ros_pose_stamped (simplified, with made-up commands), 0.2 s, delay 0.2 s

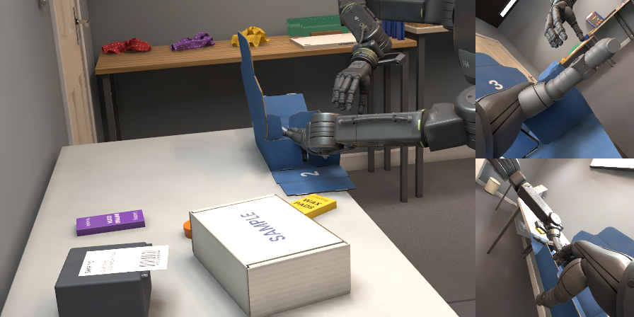R 410 -17 896, 21 27 -94, 60 72 34, 66, tips 13 0 104, 18 79 106, 3 79 105, -11 79 102, -23 75 92. L 534 74 808, 2 -48 -88, -8 87 -48, 37, tips 102 -2 21, 18 -52 105, 3 -51 105, -15 -122 82, -32 -104 71. Base. Camera 830 1513 1270, -9 -95 -29, -99 11 -7
right_pose: {position: {x: 0.4096, y: -0.0172, z: 0.8958}, orientation: {x: 0.333, y: 0.927, z: 0.165, w: 0.057}}
right_gripper: {position: 0.0657}
right_thumb: {thumb_x: 0.0130, thumb_y: 0.0005, thumb_z: 0.1043}
right_index: {index_x: 0.0178, index_y: 0.0787, index_z: 0.1055}
right_middle: {middle_x: 0.0031, middle_y: 0.0788, middle_z: 0.1055}
right_ring: {ring_x: -0.0107, ring_y: 0.0792, ring_z: 0.1022}
right_little: {little_x: -0.0233, little_y: 0.0750, little_z: 0.0917}
left_pose: {position: {x: 0.5342, y: 0.0739, z: 0.8085}, orientation: {x: -0.042, y: 0.968, z: -0.248, w: 0.000}}
left_gripper: {position: 0.0367}
left_thumb: {thumb_x: 0.1024, thumb_y: -0.0024, thumb_z: 0.0213}
left_index: {index_x: 0.0177, index_y: -0.0520, index_z: 0.1053}
left_middle: {middle_x: 0.0034, middle_y: -0.0514, middle_z: 0.1048}
left_ring: {ring_x: -0.0148, ring_y: -0.1218, ring_z: 0.0816}
left_little: {little_x: -0.0320, little_y: -0.1038, little_z: 0.0710}
base: {forward: 0.0000, left: 0.0000, turn_left: 0.000}

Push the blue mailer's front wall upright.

right_pose: {position: {x: 0.4113, y: -0.0192, z: 0.8977}, orientation: {x: 0.333, y: 0.927, z: 0.163, w: 0.055}}
right_gripper: {position: 0.0655}
right_thumb: {thumb_x: 0.0129, thumb_y: 0.0004, thumb_z: 0.1043}
right_index: {index_x: 0.0179, index_y: 0.0788, index_z: 0.1054}
right_middle: {middle_x: 0.0031, middle_y: 0.0786, middle_z: 0.1055}
right_ring: {ring_x: -0.0109, ring_y: 0.0790, ring_z: 0.1021}
right_little: {little_x: -0.0229, little_y: 0.0801, little_z: 0.0896}
left_pose: {position: {x: 0.5331, y: 0.0720, z: 0.7977}, orientation: {x: -0.044, y: 0.966, z: -0.253, w: -0.003}}
left_gripper: {position: 0.0349}
left_thumb: {thumb_x: 0.1024, thumb_y: -0.0046, thumb_z: 0.0201}
left_index: {index_x: 0.0176, index_y: -0.0518, index_z: 0.1053}
left_middle: {middle_x: 0.0024, middle_y: -0.0549, middle_z: 0.1079}
left_ring: {ring_x: -0.0146, ring_y: -0.1214, ring_z: 0.0818}
left_little: {little_x: -0.0328, little_y: -0.1040, little_z: 0.0704}
base: {forward: 0.0001, left: 0.0000, turn_left: 0.000}
